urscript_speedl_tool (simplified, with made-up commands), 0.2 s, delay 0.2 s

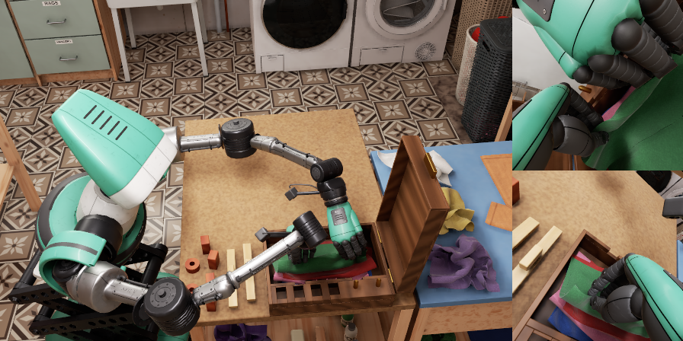R 51 1101 809, -3 99 -14, -7 14 99, 0, tips 14 46 122, 22 56 126, 3 48 125, -12 47 122, -28 49 110. L 184 1108 828, 31 94 -10, -2 11 99, 0, tips 14 -37 125, 19 -50 125, 4 -49 126, -12 -47 122, -27 -49 109. Base. Camera 1171, -3 70 72, 100 4 0

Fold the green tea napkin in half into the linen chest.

right: speedl(in_tool([0.004, 0.018, -0.044, -0.08, 0.01, 0.00]), a=5)
right: rq_move(255)
right: set_thumb([0.000, 0.000, 0.000])
right: set_index([0.000, 0.000, 0.000])
right: set_middle([0.000, 0.000, 0.000])
right: set_ring([0.000, 0.000, 0.000])
right: set_little([0.000, 0.000, 0.000])
left: speedl(in_tool([-0.008, 0.015, -0.033, -0.12, 0.02, 0.00]), a=5)
left: rq_move(255)
left: set_thumb([0.000, 0.000, 0.000])
left: set_index([0.000, 0.000, 0.000])
left: set_middle([0.000, 0.000, 0.000])
left: set_ring([0.000, 0.000, 0.000])
left: set_little([0.000, 0.000, 0.000])
set_base([0.000, 0.000, 0.00])
